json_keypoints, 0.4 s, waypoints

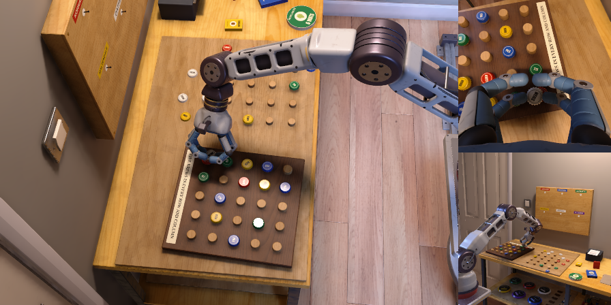R 1032 48 73, 12 56 -82, 98 -22 0, 5, tips 18 -16 126, 18 5 124, -18 20 130, -18 -20 131. Base. Camera 821 720 1370, 11 -47 -88, -99 -11 -6
{"arm": {"points": [1017.0, -19.4, 171.2, 1019.8, 50.5, 73.0, 1043.8, 45.1, 72.9], "thumb": [18.4, -15.8, 126.3], "index": [18.4, 4.8, 124.2], "middle": [-18.4, 19.9, 130.4], "ring": [-18.4, -20.1, 130.6]}, "base": [0.0, 0.0, 0.000]}

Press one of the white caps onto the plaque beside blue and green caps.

{"arm": {"points": [982.0, 32.3, 170.8, 984.4, 102.0, 72.4, 1008.4, 96.7, 72.3], "thumb": [18.4, -16.0, 126.7], "index": [18.4, 4.8, 124.3], "middle": [-18.4, 4.5, 122.6], "ring": [-18.4, -4.6, 122.6]}}
